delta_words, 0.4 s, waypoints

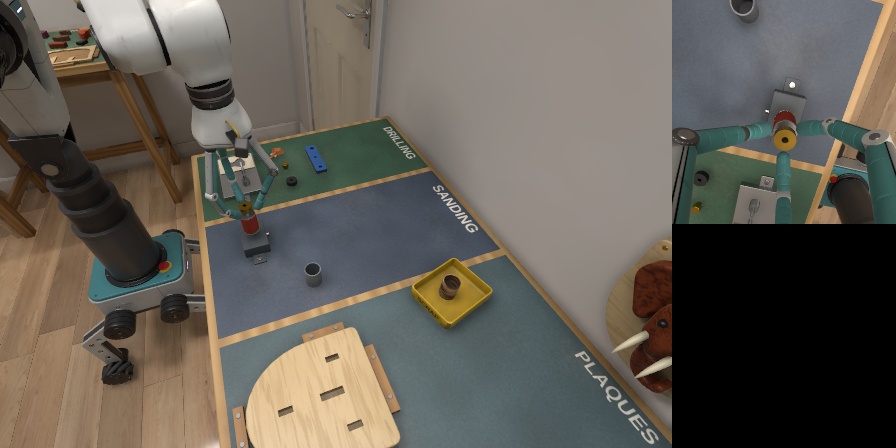R -174 429 449, 0 100 0, -100 0 -6, 30, tips 0 -21 199, 19 11 200, -19 10 200. Base. Camera 534, -1 73 68, 100 2 0

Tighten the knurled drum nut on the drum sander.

R right 0 ccw 56 close 1t500500500i499500500m500500500 B500500500
